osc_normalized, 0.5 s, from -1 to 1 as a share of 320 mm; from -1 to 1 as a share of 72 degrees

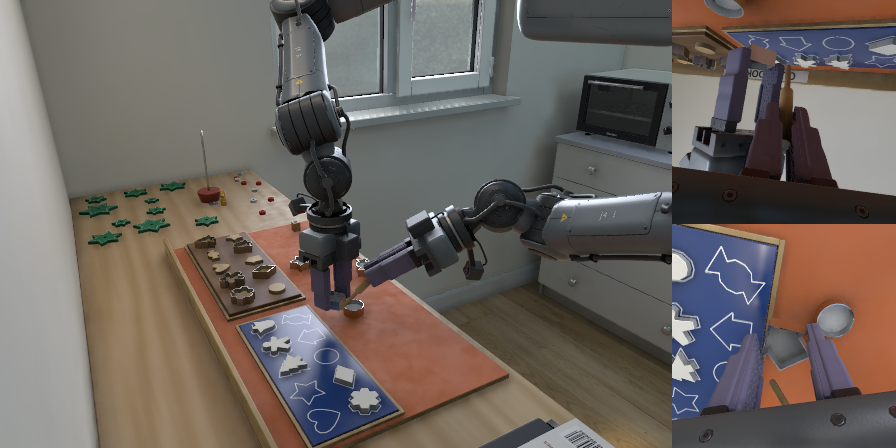R 408 -161 66, 0 0 -100, -94 -34 0, 39. L 366 -99 124, 76 -42 -50, 48 88 0, 11. Base. Camera 744 485 499, -44 -81 -39, -88 48 -3

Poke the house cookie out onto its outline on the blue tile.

[0.138, 0.053, -0.040, 0.001, -0.003, 0.597, 0.39, 0.065, -0.051, -0.019, -0.004, -0.001, 0.099, 1.00, 0.000, 0.000, 0.000]
